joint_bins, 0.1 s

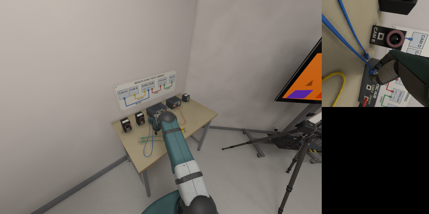R joints 4 66 81 -35 -65, 812 -72 50, 61 -59 -54, 73 68 9, 1, tips 15 35 124, 16 59 125, 7 44 64. Torso joints 635. Base. Head -20 37. Camera 22 143 821, 76 -27 -60, -34 -94 0

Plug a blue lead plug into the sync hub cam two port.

129 126 129 133 103 0 128 128 128 128 128 128 128 128 128 128 128 128 128 128 128
